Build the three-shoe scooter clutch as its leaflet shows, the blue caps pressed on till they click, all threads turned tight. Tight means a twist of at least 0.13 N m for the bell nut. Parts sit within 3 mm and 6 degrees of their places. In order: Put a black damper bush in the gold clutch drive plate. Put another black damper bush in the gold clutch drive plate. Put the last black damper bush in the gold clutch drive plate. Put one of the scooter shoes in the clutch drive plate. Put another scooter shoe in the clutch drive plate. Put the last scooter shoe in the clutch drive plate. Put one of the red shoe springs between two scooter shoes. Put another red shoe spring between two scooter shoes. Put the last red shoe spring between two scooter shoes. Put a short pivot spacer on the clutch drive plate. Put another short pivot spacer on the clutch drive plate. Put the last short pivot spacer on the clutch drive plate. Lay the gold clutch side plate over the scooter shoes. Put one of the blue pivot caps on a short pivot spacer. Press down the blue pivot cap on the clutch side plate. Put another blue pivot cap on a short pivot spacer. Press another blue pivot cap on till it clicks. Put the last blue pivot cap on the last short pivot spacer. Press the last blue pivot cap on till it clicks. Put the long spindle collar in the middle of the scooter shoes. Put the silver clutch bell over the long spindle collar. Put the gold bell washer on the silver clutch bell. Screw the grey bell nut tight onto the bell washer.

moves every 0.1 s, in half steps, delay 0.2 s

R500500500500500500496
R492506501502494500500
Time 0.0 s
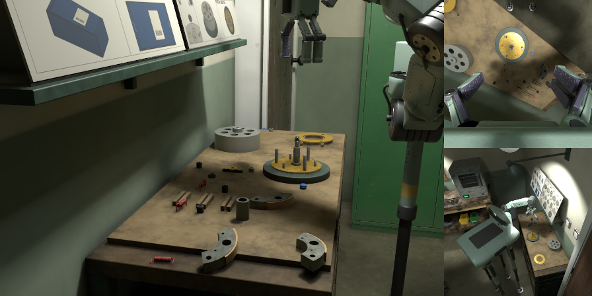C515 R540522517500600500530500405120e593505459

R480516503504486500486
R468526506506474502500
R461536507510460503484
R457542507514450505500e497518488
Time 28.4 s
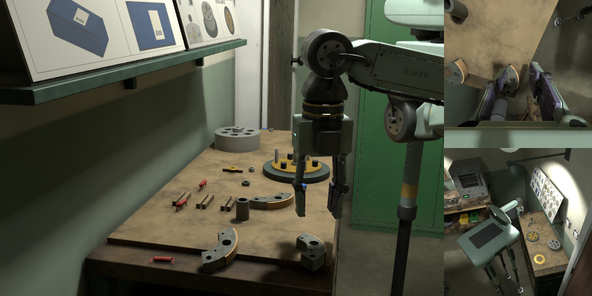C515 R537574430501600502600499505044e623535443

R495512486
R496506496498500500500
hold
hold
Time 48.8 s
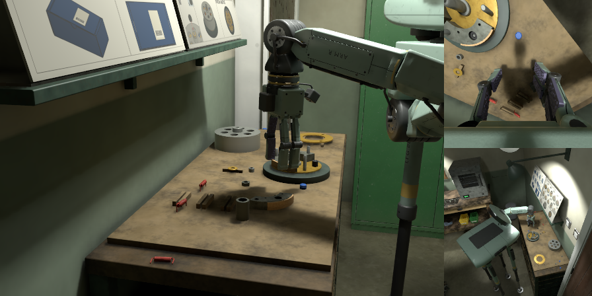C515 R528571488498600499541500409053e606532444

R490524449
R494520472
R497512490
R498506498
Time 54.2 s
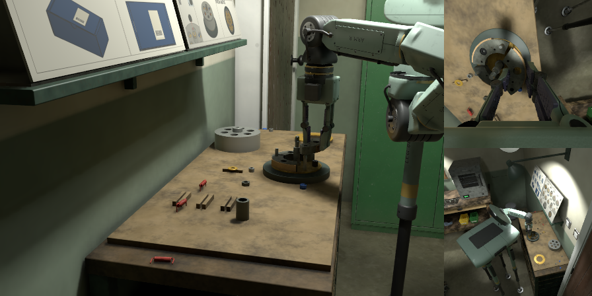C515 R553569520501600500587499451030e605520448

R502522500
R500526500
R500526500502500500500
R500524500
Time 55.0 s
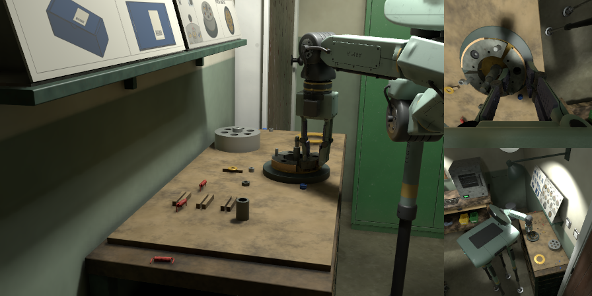C515 R553578520501600501587500451030e605524446

hold
hold
R500500500500500500510
R500500500500500500505
hold
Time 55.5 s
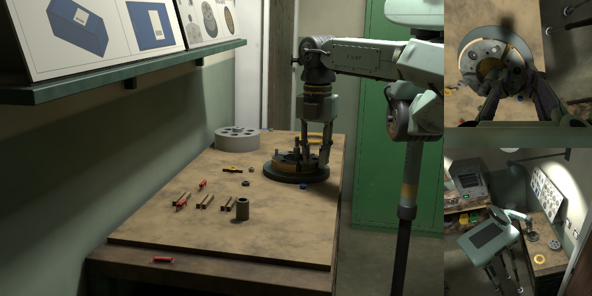C515 R553579520501600501587500451030e605524446

hold
hold
hold
R500478500
R498458498500498500500
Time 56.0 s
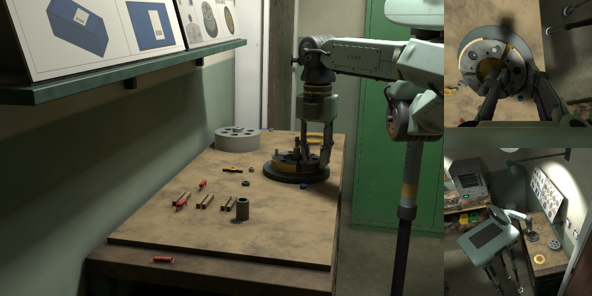C515 R553579520501600501587500451035e605524446

R487448491500492502500e511478509
R471452480502482502503e513478509
R447468462504466504500e510490505
R423490448506452506504e493522489
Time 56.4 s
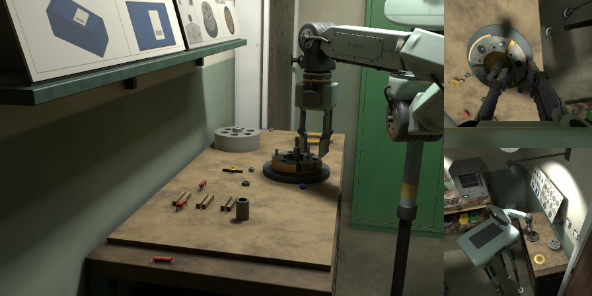C515 R550570518500600501590501456035e606521448

R412508440507444509500e487530489
R406514437507442509500
R404514435507440509500
R404514435509440509504
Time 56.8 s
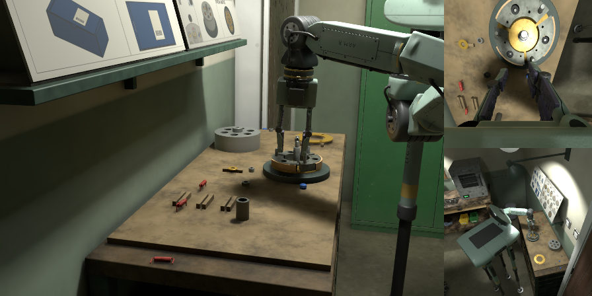C515 R533569507494600505600506492039e605524446

R405514433511440509500e472532492
R403514433511438509500e465540489
R406516437512440507500e466526496
R406514437514440507503e470510502
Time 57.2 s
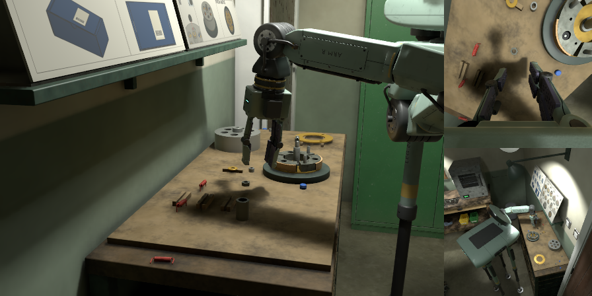C515 R513572493486599509593509535043e599529445

R408514437516440507500
R410514439518440505500
R416514444516444505500
R421512448514448505500
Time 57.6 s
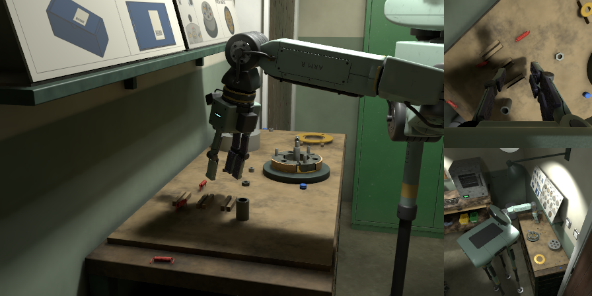C515 R495575480479597513570506571046e592531446

R437510459512462505500
R452510469508476503500
R471510482502490502500
R486508493500496502500
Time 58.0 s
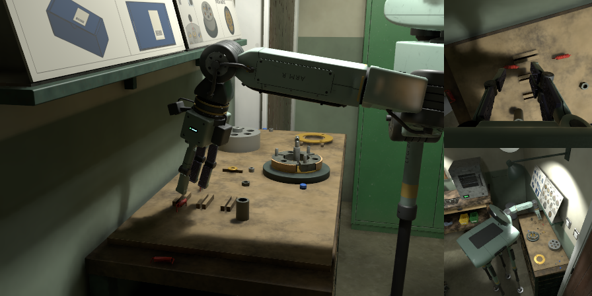C515 R481577471474595515546499589046e585534447

R496506498
R500506500
R500504500
hold
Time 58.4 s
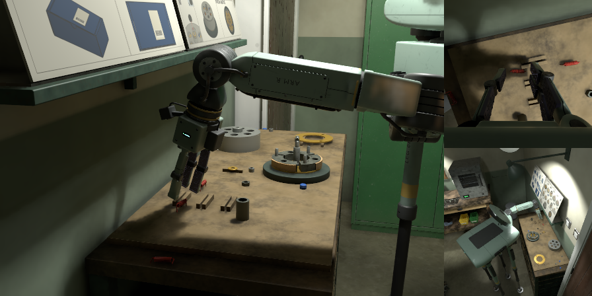C515 R480578470473595514546500589046e584534447

hold
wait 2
R498506502
R496512502
R496516504
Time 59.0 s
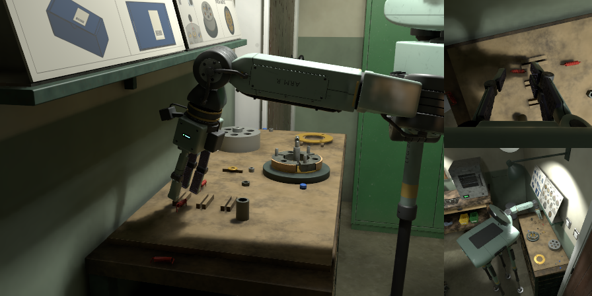C515 R479579470473595514546500589046e584535447

R496516504
R496514502
R496510500
R498506500
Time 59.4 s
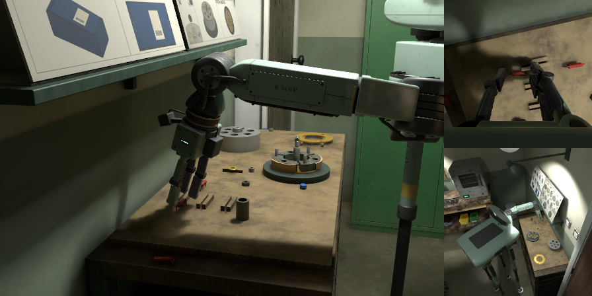C515 R479582471473595514546500589046e584536447

hold
hold
R500500500500500500482
hold
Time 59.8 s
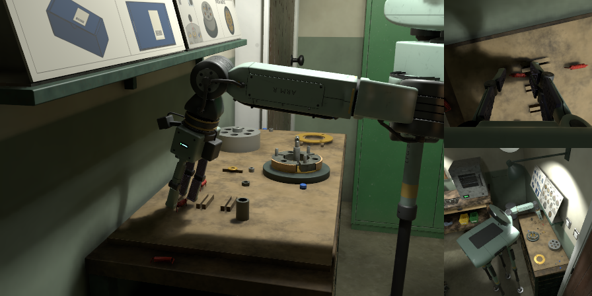C515 R478583471473595514546500589046e583537447

hold
hold
hold
hold
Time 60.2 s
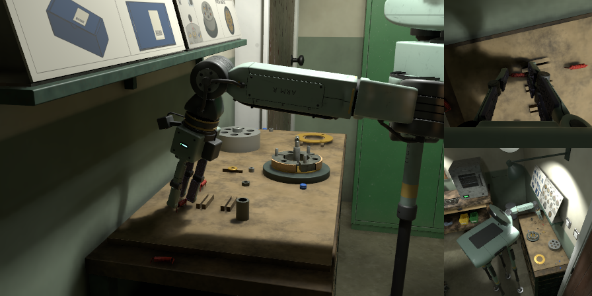C515 R478583471473595514546500589036e583537447

hold
hold
R515490511
R534480524
R553472544500498500500
